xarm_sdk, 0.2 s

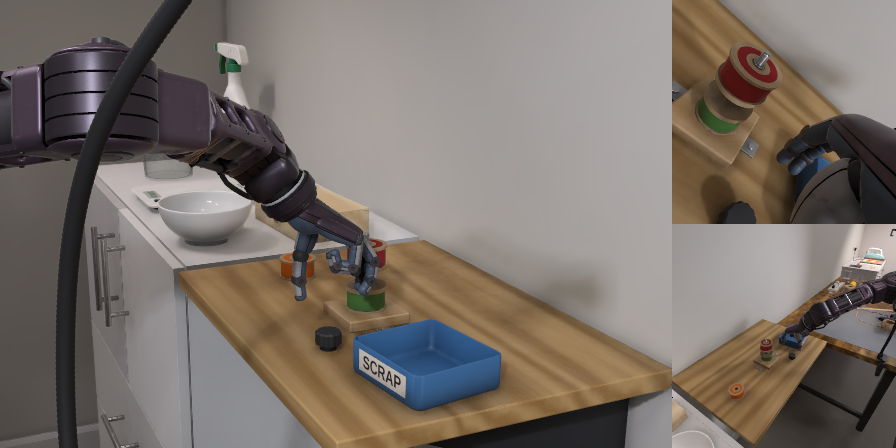R 530 -183 75, 1 0 -100, 100 4 1, 61, tips 12 2 105, 20 76 105, 6 76 106, -8 33 54, -18 34 48. Base. Camera 227 -1186 439, 28 92 -26, 96 -29 0
arm.set_servo_cartesian([529.9, -182.8, 75.2, 179.6, -0.1, 92.2])
arm.set_gripper_position(648)
arm.move_thumb(12.2, 2.2, 104.7)
arm.move_index(20.1, 76.2, 105.2)
arm.move_middle(5.8, 76.3, 105.7)
arm.move_ring(-8.3, 32.8, 54.3)
arm.move_little(-18.5, 33.5, 48.4)
base.move(0.0, 0.0, 0.0)

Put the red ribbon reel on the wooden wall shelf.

arm.set_servo_cartesian([538.0, -172.5, 121.8, 179.8, 0.1, 92.2])
arm.move_thumb(12.2, 2.0, 104.7)
arm.move_index(20.1, 76.0, 105.2)
arm.move_middle(5.7, 76.5, 105.8)
arm.move_ring(-8.3, 33.7, 54.9)
arm.move_little(-17.5, 32.5, 50.4)
